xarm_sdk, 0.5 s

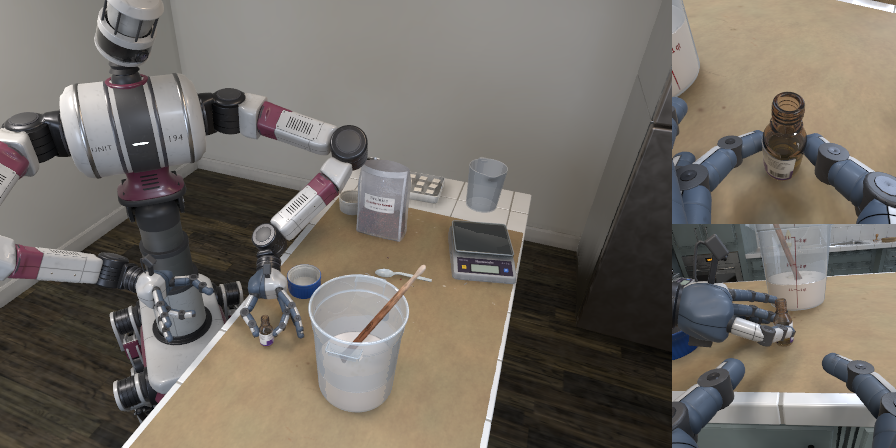R 449 47 88, 64 76 -14, 76 -64 0, 59, tips 0 -40 145, 23 103 129, 0 37 146, -23 103 129. L 549 179 41, 85 -31 -42, -34 -94 0, 25, tips 0 22 144, 23 -78 145, 0 -20 146, -23 -78 145. Camera 1355 15 874, -77 32 -56, 38 93 1
right.set_servo_cartesian([449.0, 47.1, 87.6, -179.1, -81.8, 49.0])
right.set_gripper_position(397)
right.move_thumb(0.0, -39.6, 145.2)
right.move_index(23.0, 102.7, 129.0)
right.move_middle(0.0, 36.9, 146.1)
right.move_ring(-23.0, 102.7, 129.0)
left.set_servo_cartesian([548.9, 178.7, 40.5, -179.5, -64.9, -20.4])
left.set_gripper_position(169)
left.move_thumb(0.0, 22.5, 144.2)
left.move_index(23.0, -77.8, 144.9)
left.move_middle(0.0, -20.2, 146.2)
left.move_ring(-23.0, -77.8, 145.0)

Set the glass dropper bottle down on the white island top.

right.set_servo_cartesian([448.9, 47.1, 87.7, -179.2, -81.8, 49.1])
right.set_gripper_position(395)
right.move_thumb(0.0, -39.6, 145.3)
right.move_index(23.0, 103.1, 129.0)
right.move_middle(0.0, 37.3, 146.1)
right.move_ring(-23.0, 103.1, 129.0)
left.set_servo_cartesian([548.9, 178.4, 35.9, -179.4, -64.8, -20.4])
left.set_gripper_position(68)
left.move_thumb(0.0, 6.9, 138.4)
left.move_index(23.0, -78.5, 145.0)
left.move_middle(0.0, 2.2, 137.8)
left.move_ring(-23.0, -78.5, 145.0)
